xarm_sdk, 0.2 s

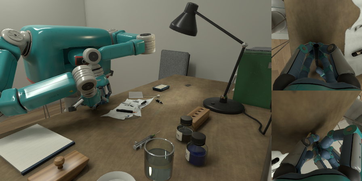R 324 -86 17, -48 46 -74, -54 51 67, 7, tips 0 -1 124, 19 0 91, 0 19 91, -19 0 91. L 311 -15 19, 12 17 -98, 63 75 20, 1, tips 0 7 124, 6 0 124, 0 -7 125, -7 0 124. Camera 930 -500 315, -63 72 -31, 75 66 -1
right.set_servo_cartesian([323.7, -86.4, 16.7, 138.1, 0.1, -133.8])
right.set_gripper_position(47)
right.move_thumb(0.0, -1.4, 123.9)
right.move_index(18.9, 0.0, 91.4)
right.move_middle(0.0, 19.0, 91.4)
right.move_ring(-19.4, 0.0, 90.7)
left.set_servo_cartesian([310.9, -15.4, 18.7, 168.2, -1.1, 140.4])
left.set_gripper_position(6)
left.move_thumb(0.0, 7.1, 124.0)
left.move_index(6.2, 0.0, 124.0)
left.move_middle(0.0, -7.1, 124.5)
left.move_ring(-6.7, 0.0, 124.1)

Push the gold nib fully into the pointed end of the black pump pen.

right.set_servo_cartesian([323.6, -86.3, 17.1, 138.1, 0.1, -134.1])
right.set_gripper_position(38)
right.move_thumb(0.0, 0.3, 123.4)
right.move_index(18.9, 0.0, 91.2)
right.move_ring(-19.0, 0.0, 91.3)
left.set_servo_cartesian([311.0, -15.3, 18.7, 168.2, -1.2, 140.4])
left.set_gripper_position(0)
left.move_thumb(0.0, 0.0, 120.5)
left.move_index(-3.5, 0.0, 119.1)
left.move_middle(0.0, 3.5, 119.2)
left.move_ring(2.4, 0.0, 119.3)
